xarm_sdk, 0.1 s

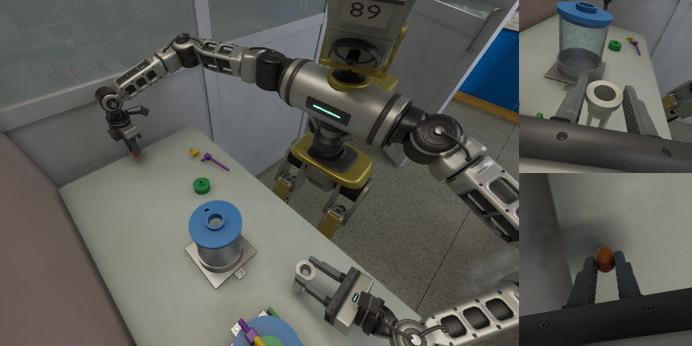R 398 -560 60, 0 3 -100, -7 100 3, 23. L 376 165 145, -1 -97 -23, -100 1 0, 43. Base. Camera 599 187 684, -52 -41 -75, -65 76 4
right.set_servo_cartesian([398.2, -560.5, 59.7, 178.4, 0.1, -176.2])
right.set_gripper_position(175)
left.set_servo_cartesian([375.5, 164.9, 145.3, 179.3, -76.7, -89.8])
left.set_gripper_position(333)
base.move(0.0, 0.0, 0.0)

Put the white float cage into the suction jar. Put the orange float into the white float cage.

right.set_servo_cartesian([392.7, -538.6, 94.2, 172.4, 0.4, -176.5])
right.set_gripper_position(129)
left.set_servo_cartesian([372.2, 132.8, 171.3, 179.9, -70.5, -90.5])
left.set_gripper_position(256)
base.move(-0.1, 0.0, 0.0)
